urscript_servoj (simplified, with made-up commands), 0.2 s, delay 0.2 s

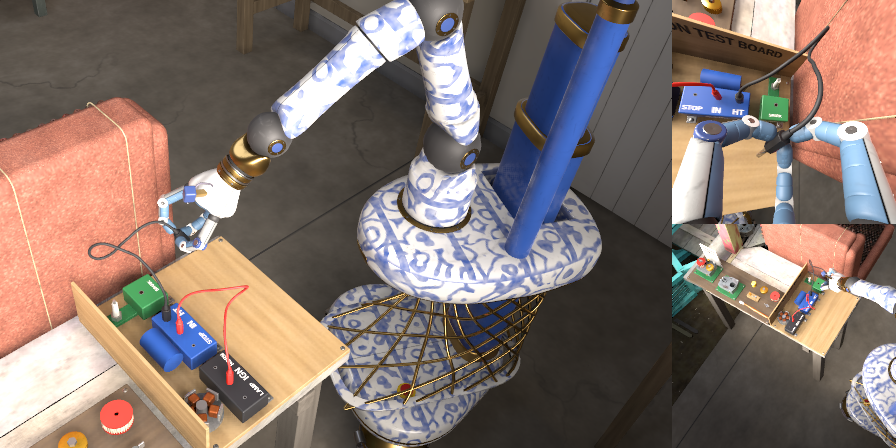R joints -18 17 -10 116 4 6 89, 611 79 880, 65 7 -75, 11 -99 1, 15, tips 0 -17 132, 12 7 131, -13 8 132. Torso joints 390. Camera 704 959 1787, -29 -66 -70, -95 30 11
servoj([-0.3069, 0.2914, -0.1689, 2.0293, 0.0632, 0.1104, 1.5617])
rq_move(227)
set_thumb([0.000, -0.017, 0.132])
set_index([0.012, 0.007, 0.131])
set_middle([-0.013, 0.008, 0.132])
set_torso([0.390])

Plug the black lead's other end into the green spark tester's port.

servoj([-0.2503, 0.4683, -0.1191, 1.9761, 0.0111, -0.2338, 1.4250])
rq_move(254)
set_thumb([0.000, -0.011, 0.129])
set_index([0.010, 0.004, 0.130])
set_middle([-0.010, 0.004, 0.129])
